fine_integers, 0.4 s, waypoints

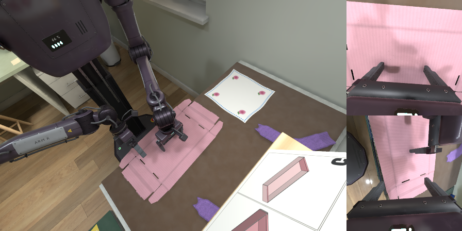R 343 -71 72, 50 0 -87, 87 3 50, 110. L 407 73 29, 1 0 -100, 2 -100 0, 110. Base. Camera 701 -61 736, -46 28 -84, 68 72 -14
34293,-7075,7160,18917,19601,5074,11000,40710,7273,2948,31400,380,204,10993,0,0,0

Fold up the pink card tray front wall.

36742,-7085,7785,19595,20050,4532,11000,40171,7362,2044,31418,113,11,11000,18,-34,-2
